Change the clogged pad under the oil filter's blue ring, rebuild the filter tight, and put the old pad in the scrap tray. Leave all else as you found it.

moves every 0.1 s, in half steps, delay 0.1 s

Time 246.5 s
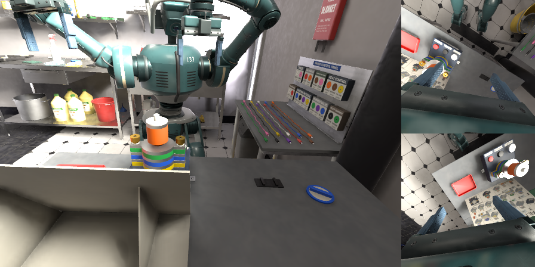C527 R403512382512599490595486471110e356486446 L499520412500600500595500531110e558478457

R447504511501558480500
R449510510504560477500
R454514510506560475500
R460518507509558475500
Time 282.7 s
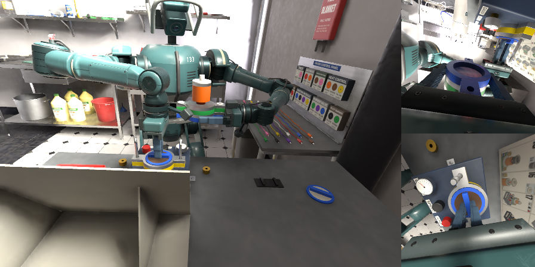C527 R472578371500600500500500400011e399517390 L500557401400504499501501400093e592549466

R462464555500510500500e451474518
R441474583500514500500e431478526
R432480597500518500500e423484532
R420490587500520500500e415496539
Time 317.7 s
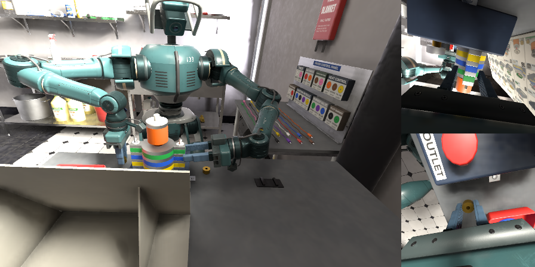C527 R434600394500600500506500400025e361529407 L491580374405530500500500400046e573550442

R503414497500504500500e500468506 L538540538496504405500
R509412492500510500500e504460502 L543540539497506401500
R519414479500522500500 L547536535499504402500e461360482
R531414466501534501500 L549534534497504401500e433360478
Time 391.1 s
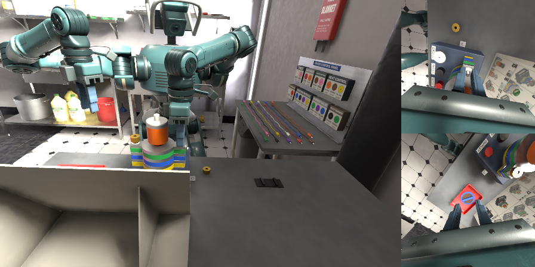C527 R422551382500600500584500446034e357521413 L488569370500600500502500400013e534502429

L503506500500500500500
L497506500
L494506500
L493506501
hold
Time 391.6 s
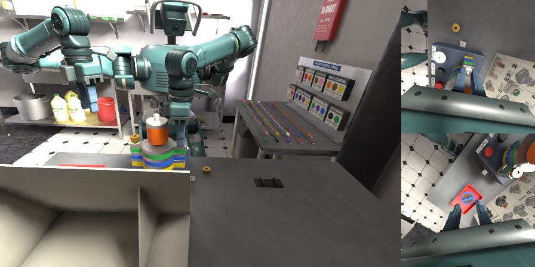C527 R422551382500600500584500446034e357521413 L488569370500600500502500400013e534502429

L499506501
L500504500
L500494500
L500480500
L500470500
L500470500
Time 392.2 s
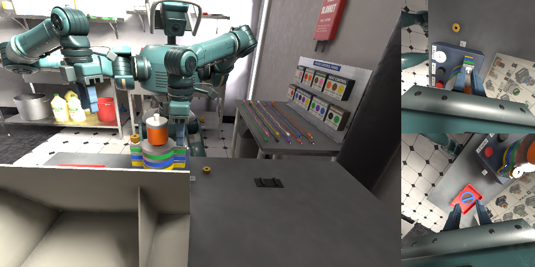C527 R422551382500600500584500446034e357521413 L488567370500600500502500400013e534500430

L500482500
hold
hold
hold
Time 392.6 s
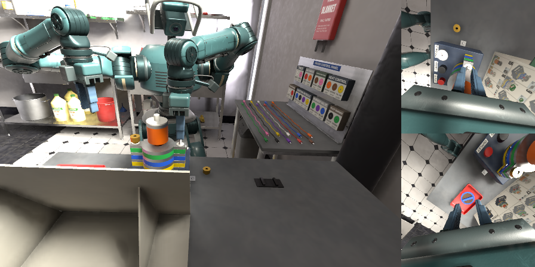C527 R422551382500600500584500446034e357521413 L488564370500600500502500400013e533500430

L500496500500500500522
L500490500
hold
hold
hold
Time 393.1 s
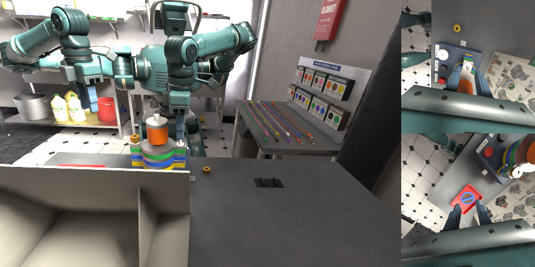C527 R422551382500600500584500446034e357521413 L488562370500600500502500400035e533499430

L500500500500500500478
hold
hold
hold
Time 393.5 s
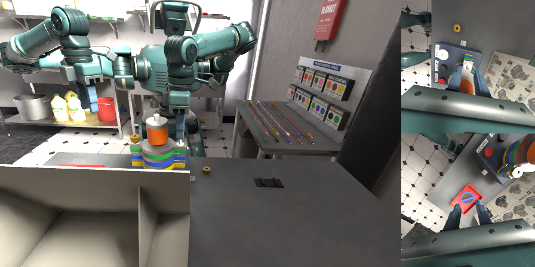C527 R422551382500600500584500446034e357521413 L488562370500600500502500400014e533499430

hold
hold
L500502500
L499514501e497498500
L499528501
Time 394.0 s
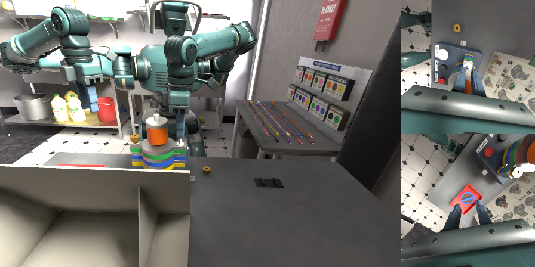C527 R422551382500600500584500446034e357521413 L488563371500600500502500400013e533499430

L497530500
L499528499
L500522500
L500516500
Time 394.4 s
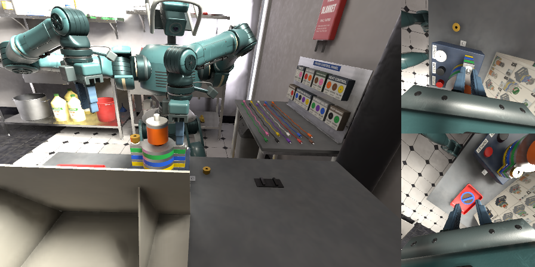C527 R422551382500600500584500446034e357521413 L488569371500600500502500400013e533501429

L500508500
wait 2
L503506500
hold
L506506500
L507506502
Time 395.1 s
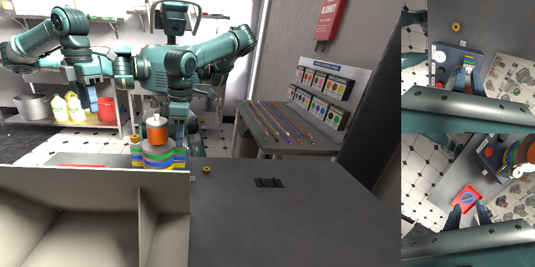C527 R422551382500600500584500446034e357521413 L488569371500600500502500400013e533501429

hold
hold
hold
L508506500
L511506500
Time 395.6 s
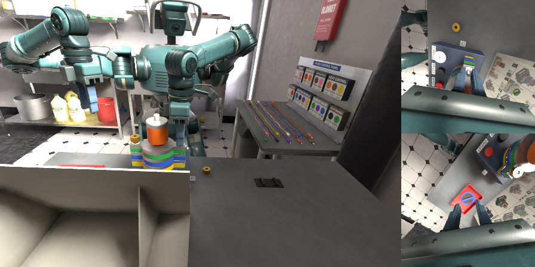C527 R422551382500600500584500446034e357521413 L488569371499600499502499400013e534501429

hold
hold
hold
hold
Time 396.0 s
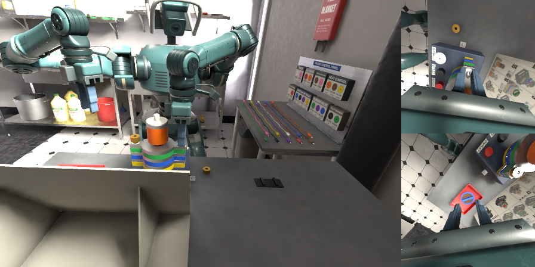C527 R422551382500600500584500446034e357521413 L489569371499600500502500400013e534501430

hold
L506482500500500500516
L510462505
L530458524500502500500
L557476546501506499500
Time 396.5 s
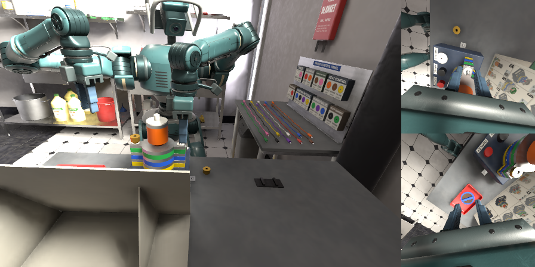C527 R422551382500600500584500446034e357521413 L494563374500600500501500400029e537497432

L579510560500508500500
L583542562500510500500
L566568550500508500500
L541580532
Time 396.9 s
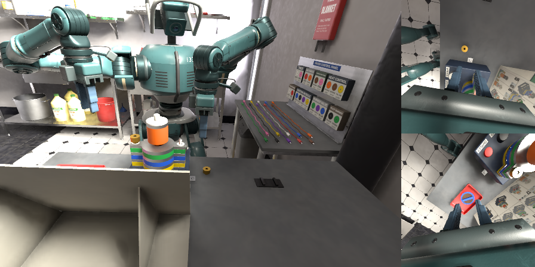C527 R422551382500600500584500446034e357521413 L507570384499600499495499400029e555495440

L519590518501502499500
L507590507
L500576500
L500558500
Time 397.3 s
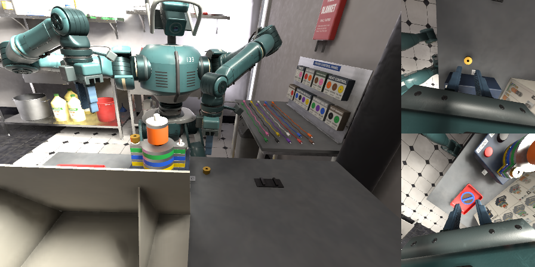C527 R422551382500600500584500446034e357521413 L510588387500600500494500400029e557502437

L500530500
L500510500
hold
hold
hold
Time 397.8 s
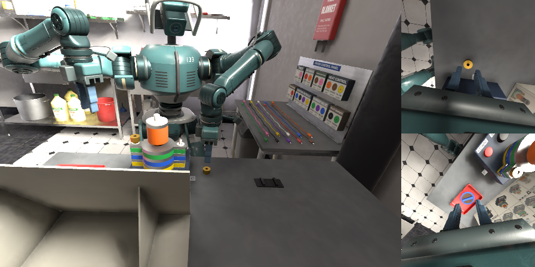C527 R422551382500600500584500446034e357521413 L510592387500600500494500400029e556504436

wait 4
L499516499500500500516
L499534499
L499550501
L499552501
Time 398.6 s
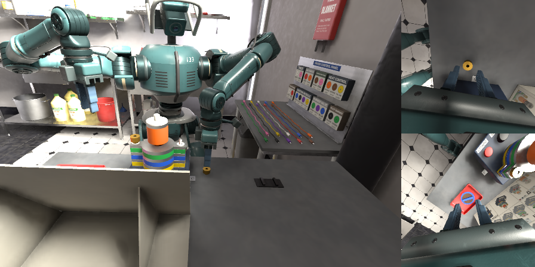C527 R422551382500600500584500446034e357521413 L510598387500600500494500400045e556507434

L500546500
L500538500
L500522500
hold
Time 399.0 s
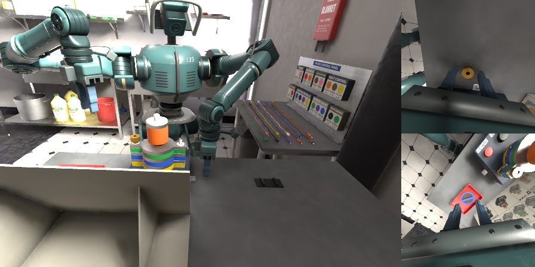C527 R422551382500600500584500446034e357521413 L510606387500600500494500400045e555511432

hold
hold
L500498500500500500460
L500500500500500500460
L500500500500500500460
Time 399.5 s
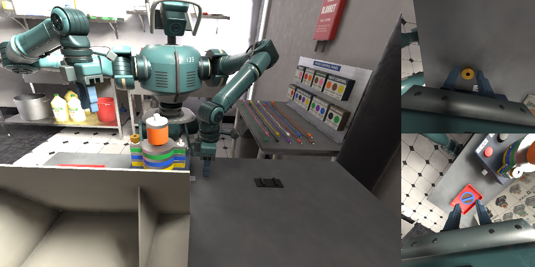C527 R422551382500600500584500446034e357521413 L510606387500600500494500400031e555511432

hold
hold
hold
L500488500
L500468500
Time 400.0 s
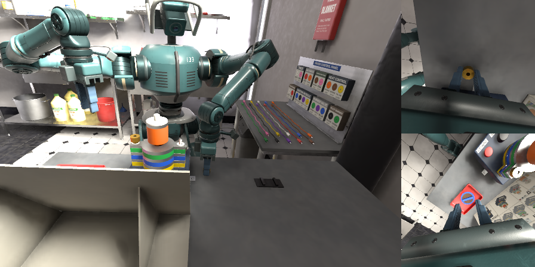C527 R422551382500600500584500446034e357521413 L510606387500600500494500400025e555511432

L500442500e504464516
L501422501e505456520
L500410500e506452524
L497408500
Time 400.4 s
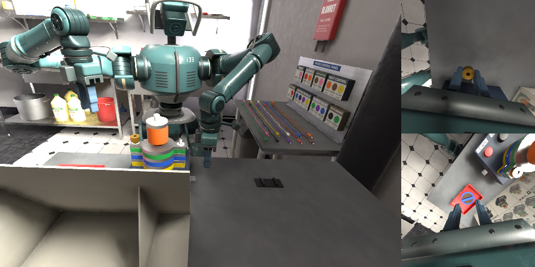C527 R422551382500600500584500446034e357521413 L510593387500600500494500400025e556502436

L493410496500506500500
L483412488500516500500
L467416476500532500500
L446420460500550500500
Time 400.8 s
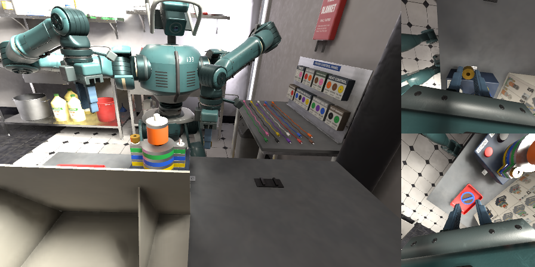C527 R422551382500600500584500446034e357521413 L507574385500600500486500401025e554496438

L428428447500564500500
L418440440500574500500
L429464448500566500500
L454496466499544501500
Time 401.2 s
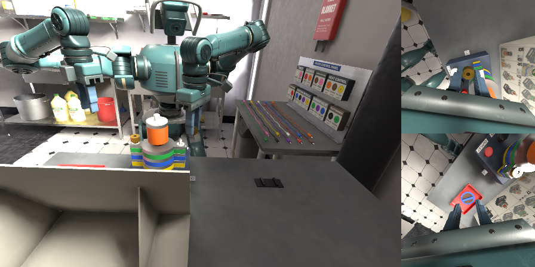C527 R422551382500600500584500446034e357521413 L492560374500600501443500418025e538499431

L478512482499522501500
L493510493
L497502497499502499500
hold
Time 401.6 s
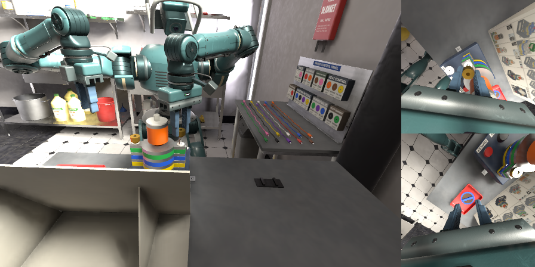C527 R422551382500600500584500446034e357521413 L488561371500600500432500427025e535502429

hold
hold
hold
L501508501501500501500
L501514501
